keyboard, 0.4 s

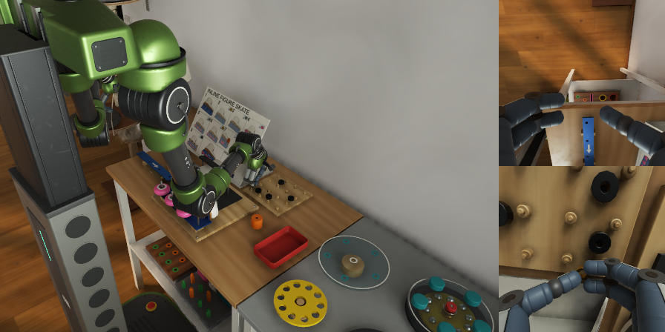R 50 932 1256, -3 100 2, -59 0 -81, 2, tips 0 -10 128, 12 10 130, -12 8 130. L -567 777 1567, 0 100 -1, 83 0 55, 39, tips 0 28 129, 12 -27 131, -12 -27 131. Base. Camera 960, 2 56 83, 100 -3 0

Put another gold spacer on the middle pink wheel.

R> r1 x2
